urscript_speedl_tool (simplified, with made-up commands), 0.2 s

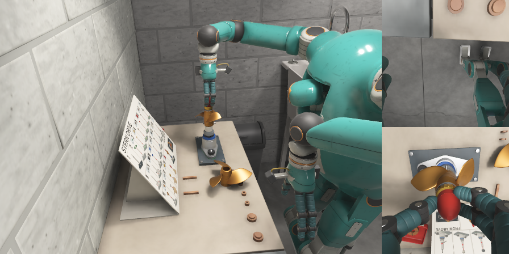R 42 435 1004, -2 100 -2, 7 -2 -100, 17, tips 0 -16 144, 12 17 145, -12 19 145. L 232 547 547, 0 100 0, -5 0 100, 126, tips 0 75 145, 12 -74 147, -12 -74 147. Base. Camera 1453, -3 47 88, 100 5 0

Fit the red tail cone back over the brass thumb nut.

right: speedl(in_tool([0.000, 0.000, 0.023, 0.00, 0.00, 0.00]), a=5)
right: rq_move(251)
right: set_thumb([0.000, 0.002, -0.005])
right: set_index([0.000, 0.000, 0.000])
right: set_middle([0.000, 0.008, 0.003])
left: speedl(in_tool([0.000, 0.000, 0.000, 0.00, 0.00, 0.00]), a=5)
left: rq_move(0)
left: set_thumb([0.000, 0.000, 0.000])
left: set_index([0.000, 0.000, 0.000])
left: set_middle([0.000, 0.000, 0.000])
set_base([0.000, 0.000, 0.00])
